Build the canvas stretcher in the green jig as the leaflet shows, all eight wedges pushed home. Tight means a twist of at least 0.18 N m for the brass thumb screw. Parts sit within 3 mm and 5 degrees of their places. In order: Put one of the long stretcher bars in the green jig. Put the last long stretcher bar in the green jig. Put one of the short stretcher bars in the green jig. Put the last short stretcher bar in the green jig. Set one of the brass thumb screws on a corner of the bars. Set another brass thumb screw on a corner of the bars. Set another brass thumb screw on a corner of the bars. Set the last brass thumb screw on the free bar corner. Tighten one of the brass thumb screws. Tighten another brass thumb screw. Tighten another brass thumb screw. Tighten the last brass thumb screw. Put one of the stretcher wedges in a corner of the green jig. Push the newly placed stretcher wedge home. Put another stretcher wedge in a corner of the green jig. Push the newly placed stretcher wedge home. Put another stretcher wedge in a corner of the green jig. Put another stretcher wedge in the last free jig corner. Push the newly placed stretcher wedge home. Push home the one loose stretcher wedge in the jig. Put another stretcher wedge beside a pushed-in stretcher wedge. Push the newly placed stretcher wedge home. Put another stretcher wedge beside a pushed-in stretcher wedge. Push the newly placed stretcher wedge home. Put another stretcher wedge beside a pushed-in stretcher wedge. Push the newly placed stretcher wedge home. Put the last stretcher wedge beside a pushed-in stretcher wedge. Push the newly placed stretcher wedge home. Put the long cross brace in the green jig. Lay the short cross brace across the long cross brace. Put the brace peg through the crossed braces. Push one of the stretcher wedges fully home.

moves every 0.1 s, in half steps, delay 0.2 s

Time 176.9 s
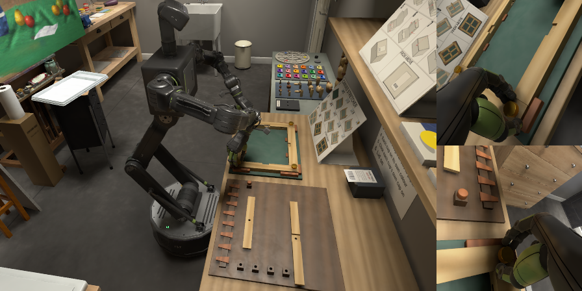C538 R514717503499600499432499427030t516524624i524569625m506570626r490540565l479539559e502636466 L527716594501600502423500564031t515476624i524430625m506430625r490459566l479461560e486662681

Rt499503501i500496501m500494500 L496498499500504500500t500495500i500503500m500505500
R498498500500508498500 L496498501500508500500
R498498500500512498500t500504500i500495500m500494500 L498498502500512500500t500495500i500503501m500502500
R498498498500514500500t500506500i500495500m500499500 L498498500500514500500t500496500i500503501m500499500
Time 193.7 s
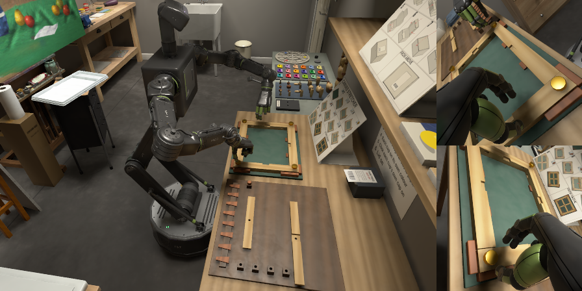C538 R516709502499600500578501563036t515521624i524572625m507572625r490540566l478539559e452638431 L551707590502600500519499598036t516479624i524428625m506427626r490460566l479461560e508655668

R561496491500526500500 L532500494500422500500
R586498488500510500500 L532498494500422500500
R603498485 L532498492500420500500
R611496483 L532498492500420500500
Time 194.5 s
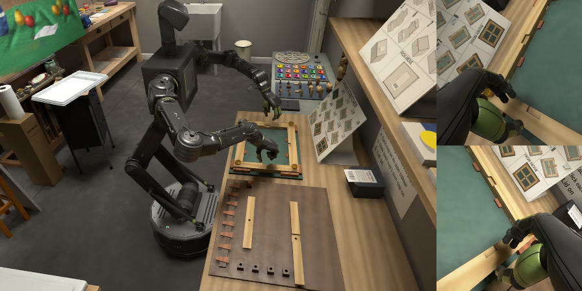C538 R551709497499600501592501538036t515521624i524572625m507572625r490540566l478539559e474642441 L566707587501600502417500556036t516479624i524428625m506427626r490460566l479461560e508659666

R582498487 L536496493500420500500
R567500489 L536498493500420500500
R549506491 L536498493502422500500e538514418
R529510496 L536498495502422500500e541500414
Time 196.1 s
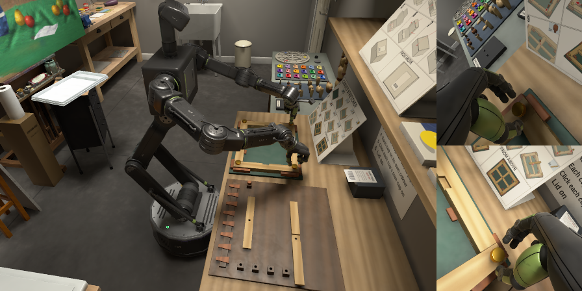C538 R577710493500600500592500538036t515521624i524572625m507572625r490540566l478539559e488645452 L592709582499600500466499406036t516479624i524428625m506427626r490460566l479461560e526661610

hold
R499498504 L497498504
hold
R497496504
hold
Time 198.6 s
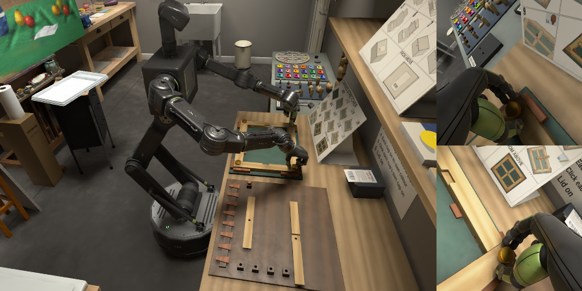C538 R577716494500600500592500538032t515523624i523570626m506570625r490540566l479539560e489648453 L592715583499600500465500406032t515477625i524429625m506430625r490460566l478461560e525663609

R498498502500514500500t500504500i500494500m500495500 L497498504500514500500t500495500i500505500m500504500
R498498502500514500500t500504500i500499499m500500499e504494503 L498498502500514500500t500495500i500505500m500505500e503496515
R498498502500514500500t500504500 L498498502500514500500
R498498502500514500500t500503499i500495499m500497499 L496498501500514500500t500496498i499502499m500501499
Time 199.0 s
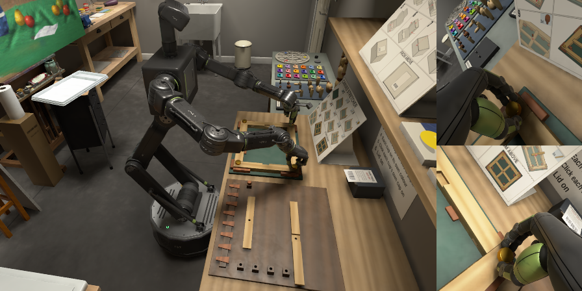C538 R578716494500600501595500530022t515528624i524564626m506566626r490540566l479539560e489647453 L592715584499600500456500410022t515471625i524435626m506434625r490460566l478461560e525664613

R498498502500514500500t501510497i499490498m500492498r500500498l500500498 L496498501500514500500t500488496i499505498m500504498r500500498l501500498
R497498504498518500500t502518494i498486496m500489496r500500497 L498498500500518500500t501481493i498509497m500508496r500500497
R495500503498542500500t503520493i498487496m500489496l501500497 L498498500500544500500t501481494i498510497l501500497
R495500503500568500500r500500497 L496498501498572500500t501481494i498511497m500510497r500500497
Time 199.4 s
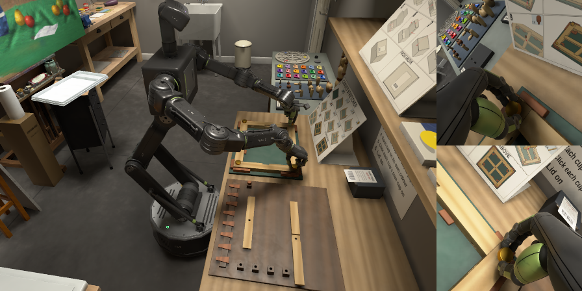C538 R578716494500600500598500519019t514529624i524563626m506564625r490540564l479539558e489647453 L592715584499600501446500416019t516469624i524435625m506435625r490460564l479461558e525664617

R497502504500586500500r500500497l501501498 L493500503498590500500r500500497l501500498
R499502504500600500500t504519494m499489496l500500498 L494500501500604500500r500500497l500500498e483492599
R500502502500608502500r500500497l500500498 L492502500500612502500t500481494m500510496r500500497l500500498
R500504502500606502500 L492502500500612502500
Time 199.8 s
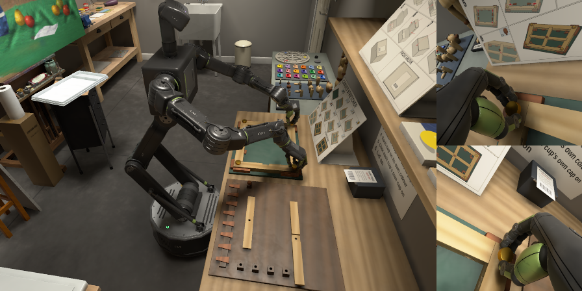C538 R578716494501600501591500459018t514530624i525562625m507565625r490540561l479540555e494651459 L592715584500600502406500465018t516468624i524435625m506435625r490460561l479461555e522665636

R498504502498600502500r500501497l500501498 L492502500498606502500t500482494r500499497l500499498e485472564
R498504502498588502500 L494502501498592502500e494466544
R498504502500578500500 L494502501498580502500
R498504502502568500500t506520493r499501499l500501498 L496502501500570500500r500499498l500499498
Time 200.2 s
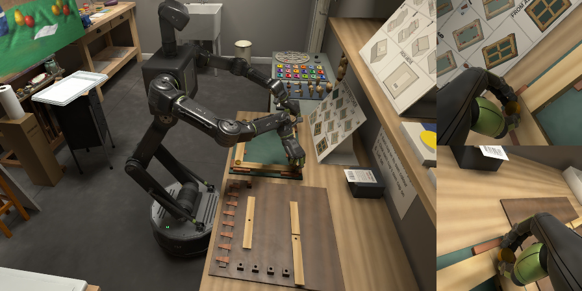C538 R579716494501600499540499409018t513530624i524561625m506564625r491541558l479541553e503654477 L591715584501600502409500541018t515468624i524435626m506434625r490459558l479460553e519659650

R496504501502544502500 L496500499500544500500
L496500499500516502500
Rr500501499 Lr499498499
L496500497500500502500
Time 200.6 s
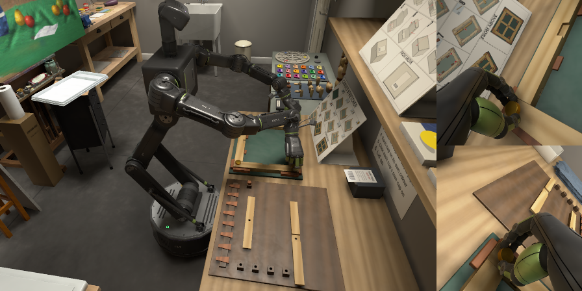C538 R579716494500600499508499400018t514530624i525562625m506564625r490542557l478542551e507655488 L591715584502600501428500569018t515468624i524435626m506434625r490459556l478459551e519657652

hold
hold
R497502504502492500500t504516495i498491497m500492497 L494500499500490502500t501486495i499509497m500509496
R497500504502480500500t502506499i499497499m500497499 L494498497502478502500t500495499i500504499m500504499
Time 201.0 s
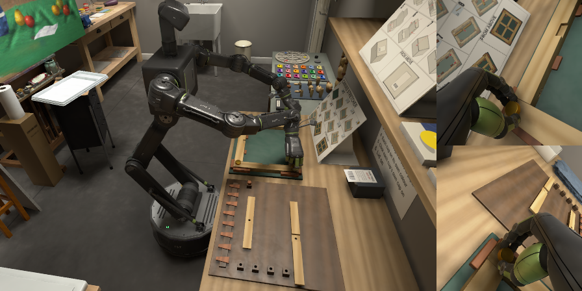C538 R579716494501600499508499400018t515530624i525562625m506564625r490542556l478542551e507655488 L591715584502600501428501570018t515468624i524435625m506434625r490457556l478459551e519657652

R496500501502456500500t500499500i500501500m500501500 L494500497502454502500t500501500i500499500m500499500
R496500501502434500500t499497500i500502500m500503500e475496430 L495500495500432502500t501503500i500496500m500497500
R496502501500418500500t499495500i500504500m500505500 L497500495500414502500t502504500i499494500m500496500
R494500501500408500500t499495500i499507499m500505500r500498503l500499501 L498498498502402500500t501504500
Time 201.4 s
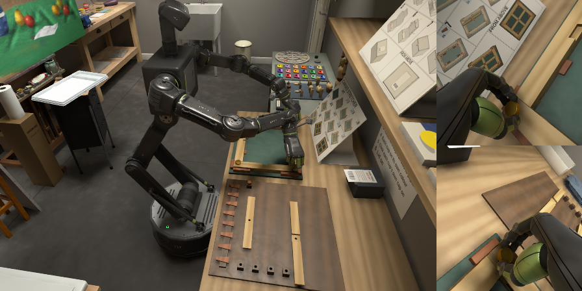C538 R579716494501600499537499407022t515528624i525564626m506566625r490542556l478542551e504655478 L591715584501600501411500545022t514470624i524434625m506431626r490457556l478459551e519658651

R494498499502404500500t500497500r500498506l501498505e456486420 L501498496502398500500m500499500
R494498497502404500500i499503500m500501500r500500505l500499504 L503498496500396500500
R496498497502404500500r500500503l500499503 L503496496500396500500
R496498497500404500500r500500502l500500502e466480453 L502496498502398500500t500502500m500501500r500501502l500501502
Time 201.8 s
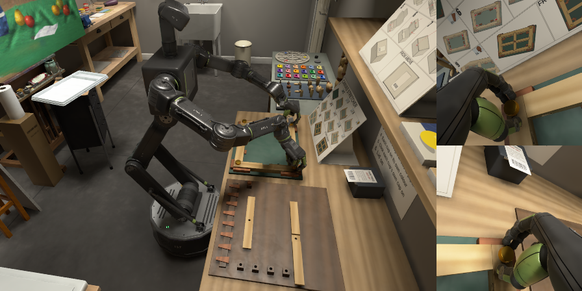C538 R578717494500600500588500453032t515524624i524571625m506570625r490540561l479540555e494652461 L591715583499600501404499474029t515473624i523429625m506429626r490457556l478459551e522664639

R496496497500412500500r500500502e480470468 L500498500502406500500i500501500m500502500r501503503l501503503
R498494498502426500500r500500502l500500502 L500498500502420498500r500502506l501501505
R500494498502436498500r500500502 L500498502502430498500t500501500r500500504
R498496500502448498500r500500502l500500502 L498498502502442500500r500500503l500500503
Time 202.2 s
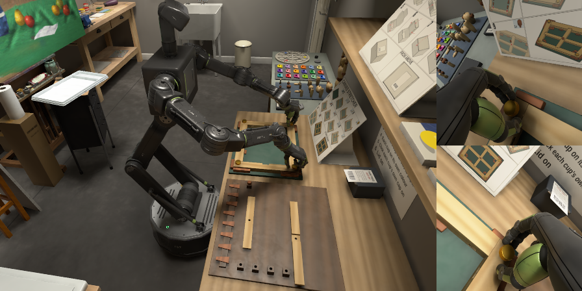C538 R577717494499600500599501515032t515524624i523570625m506570625r490541563l478540557e489647453 L592716583499600500442499419030t515475624i523430625m506429626r490460559l479461554e525664618

R498496500500470498500r500500502 L498496502500468500500m500501499r500500502
Rl501500501 L498496502500490500500
hold
Rl501499501
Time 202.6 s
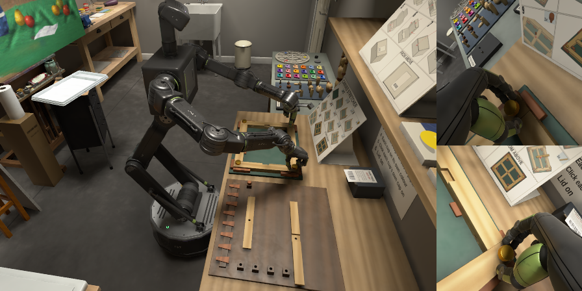C538 R577717493500600501592500539032t515524624i523570625m506570625r490541566l478540559e489647453 L592716583499600500466500406030t515475624i523430625m506429625r490459563l478461557e525662609

R498498502500502500500t500503500i500495500m500496500 L498498502500502500500t500496501i501505500m501500500r500501503l501500503
R498498502500508500500e507492503 L498498502500508500500
R498496502500512500500t500503501i500495500m500496501 L496498501500512500500t500496500i500505500
R498496502500514500500t500503501i500501500m500501500 L496498501500514500500i499502500m500501500
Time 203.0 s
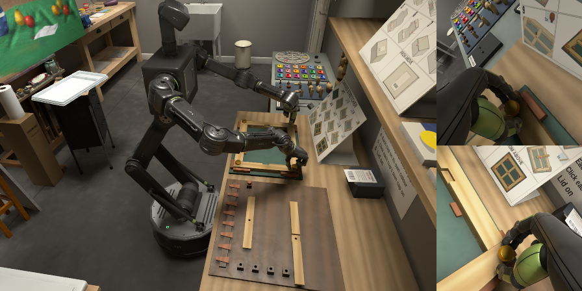C538 R577717494500600501593500537027t515526624i524568626m506568625r490541566l479539560e489646453 L592716583498600500463500407027t515473625i524433626m507429625r490460565l479461559e525663610

R498498502500514500500t500503501 L496498501500514500500t501494498i499504499m499504499r500499499l500500499
R498498502500514500500t500503500i500498500m500498500 L496498501500514500500t501487496i499508497m499507498r500500497l500500497
R498498502500514500500t501506498i500494499m500495499r500500499l500500499 L496498499500514500500t502481493i499512496m499510496r500500497l501500497
R498498502498514500500t501513496i499490498m500491498r500500497l500500498 L496498499498514500500t501483494m500508497r500500497
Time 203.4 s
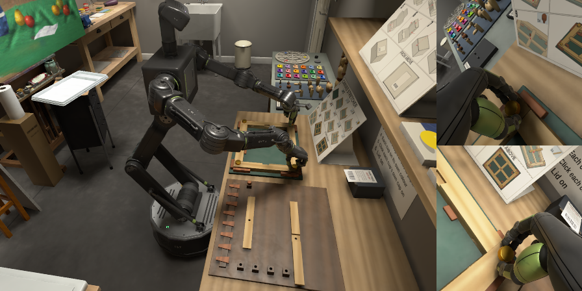C538 R577717494500600501596500527024t515529625i524568626m506568625r490541566l479539560e489646453 L592716583498600501454500411020t516468623i524434626m506432625r490460565l479461559e525664613

R495498503498522500500t502520493i498487496m500488496l501500497 L498498500498524500500i498512497m500509497r500500497l501499497e501498527
R495498503500548502500r500500497 L496496501500550500500
R497498504500572500500r500500497l501501497 L496496501500576500500t501485495i498510497r500500497l500500498
R499498504500588500500r500500497 L496498501498592500500t501487496i498509497m500507498r500499497l500500498
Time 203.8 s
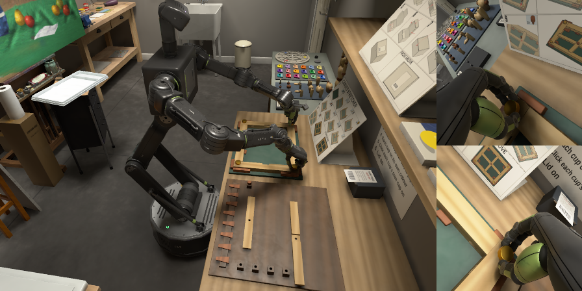C538 R577717494499600500600501506019t515531624i524565625m506565625r490540563l479539557e490647454 L592716583499600501435500424018t515467623i524435625m506432624r490460561l479460555e524664621

R499498504500600500500r500500497l500500498 L493498503498606500500l500500498e483490601
R501498504500610500500t503519493r500500497l500500498 L493498503500614502500t502486496r500499498l500499498
R502498502498614500500 L495498503500618502500t502485495i498510497m500508497l500499498
R502496502498602500500t503520493r500501497l500501498 L495498503498608500500t502484495i498511497m500509497r499499498e490464563
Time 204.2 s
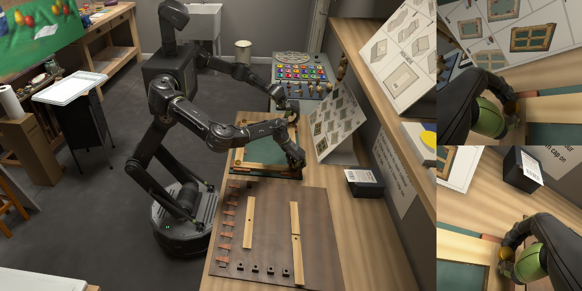C538 R578717494500600500578500438019t514531624i524565625m506564625r490540560l479539554e497651464 L591715583499600502400499490018t515467623i524435625m506432625r490459558l479460553e521663642

R500496502500586500500 L495498503498590500500l500499499
R500496500500576500500 L498498502498578500500r500499499
R500496500500560500500t504520493r499501499l500501499 L498498500498562500500
R500496500500532500500 L498496500498534500500
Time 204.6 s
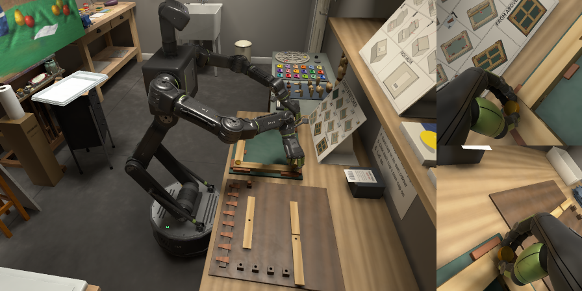C538 R579717494501600499522499403019t514530624i524564625m506564625r490541557l479540552e506655482 L591715584500600502418499558018t515467623i523435625m505432624r490458556l478459551e519657652

hold
R498496500m499490496r500501499l500501499
hold
hold
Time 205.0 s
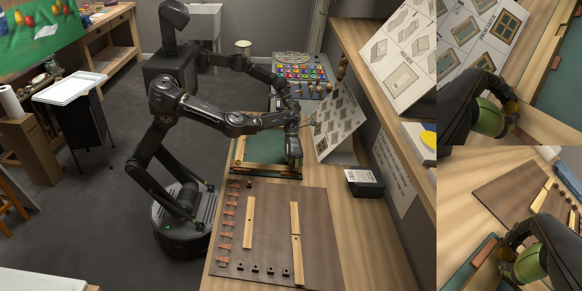C538 R579717494500600498508498400019t514531624i524564625m506564625r490542556l478541551e507655488 L591715584501600501428500569018t515467623i523435625m505433624r490458556l478459551e519656652

hold
hold
L497498495
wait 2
R498496500502492500500t504517495i499491498m500491497 L497498495502492500500t501485495i499508498m501506498r499499500
R498496500502480500500t502507498i500496499m500496499e498494481 L497498495502480500500t500494498i500503499m500503499r500499500
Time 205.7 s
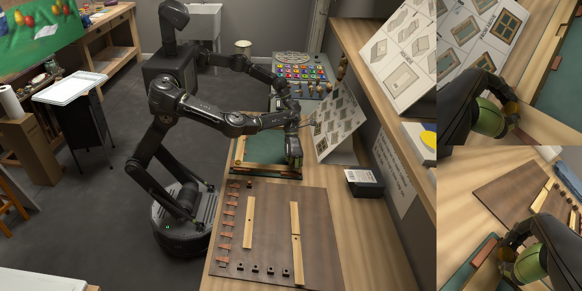C538 R579717494500600499509499400019t514531624i524564625m506564625r490543556l478542551e507655488 L591715584501600501428500569018t515467624i523436625m505433624r490458556l478459551e519656652

R498498500500456500500t500499500i500501500m500501500 L495498495500456500500t500501500i500499500m500499500r500501500
R498498502500434500500t499497500i500503500m500503500 L497498495500432500500t501503500i500497500m500498500r500501500e499522485
R496498501502420500500t499496500i500504500m500505500 L497498495500416500500t502504500i499496500m500497500
R496498499502410500500e459486417 L499498496500406498500
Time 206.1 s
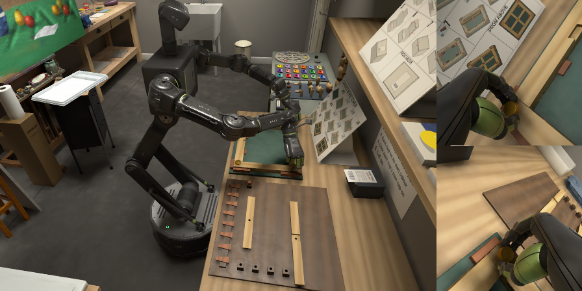C538 R578717494500600499538499407023t515529624i524567626m505566626r490543556l478542551e504654478 L591715583500600501410499544022t514469624i524434625m506431625r490458556l478459551e519658651

R494498497500406500500 L501498496502398498500i500498500
R494498497500404498500t500498500r500499502l500499502 L501498496502396498500
R494500497502404500500r500499503l500499503e457484439 L502498498502398500500e522512407
R494498497502406500500m501500500r500498507l501498506 L502496498500400500500
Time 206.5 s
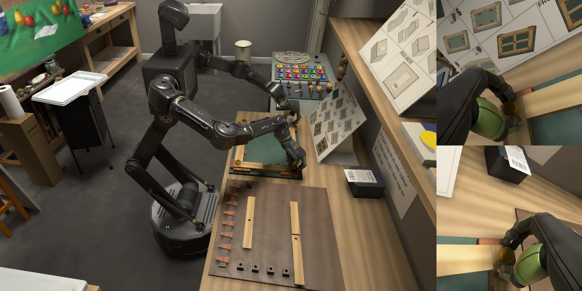C538 R578717494500600499588499453029t514526624i524569626m505570626r490542556l478542551e495651461 L591716583499600501404500472027t515472624i523431625m505428625r490458556l478459551e522664638

R496498497502414500500r500499506l501499503e478474467 L500496500502408498500
R496498497502426500500t501499501r500499503 L498498502502422500500
R498496498502436498500r500500502l500500502 L500498502502432500500
R498496500500448498500r500500502 L500498502500444500500
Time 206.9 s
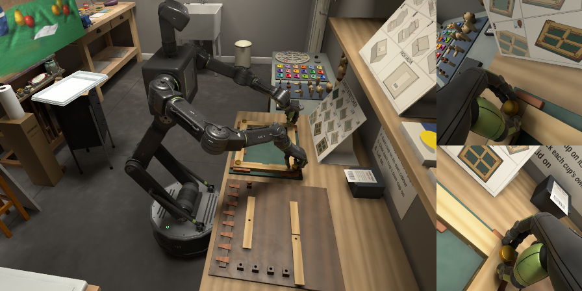C538 R577717494499600500599501515030t514525624i524569626m506570626r490540563l479540556e490646453 L591716582499600500442499419028t515472624i524431625m505428625r490458556l478459551e525664618

R498496500500470498500e504498503 L498498502500468500500
Rr500500502l500500502
R498496502
Li499501500m499502499
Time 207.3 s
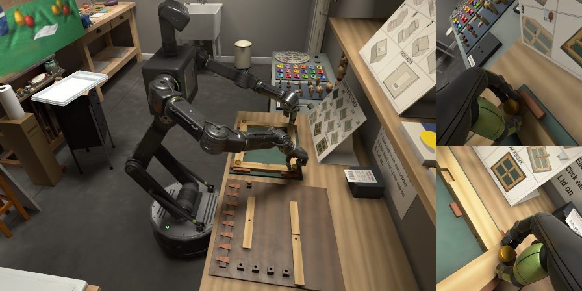C538 R577717494500600501592499539031t515524625i524569626m506570626r490540565l478540558e489646453 L592716582498600500466499406028t515472624i524430625m505428625r490458556l478459551e525662609

R498498502498502500500t500507500i500494500m500494500l501499501 L498498502500502500500t500498501i499500500m501500500r500501510l501502509
R498498502498506500500 L498498502500508500500i500499500m501499500
R498498502500512500500t500507500i500497500m500497500 L496496501500512500500i501500500m501499501
R496498501500514500500t500503499i499498499m500498499 L496498501500514500500t500500499i500501500r500500502l500500502
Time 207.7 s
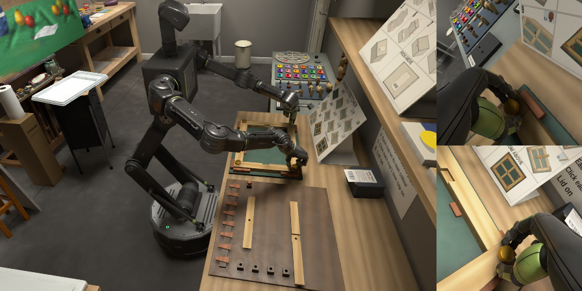C538 R577717494500600501593500537023t515529625i524566626m506567626r490540566l479539560e489645453 L592716582498600500463499407028t515471624i523430625m506427625r490460564l479461558e525663610

R496498501500514500500t501511496i498494498m500494497r500500498l500500498 L498498502500514500500t500494498i500505499m500504499r500500499l500500499
R498498502500514500500t502517494i498490497m499490496r500500497 L498498502500514500500t501487496i499508498m500508498r500500497l500500497
R498498502500514500500t503518494i498489497m499490496l501500497 L496498501500514500500t502481494i499511497m500510497
R498496502500514500500r500500497 L496496501500514500500t501489497i499508498m500507498r500500497l501500497
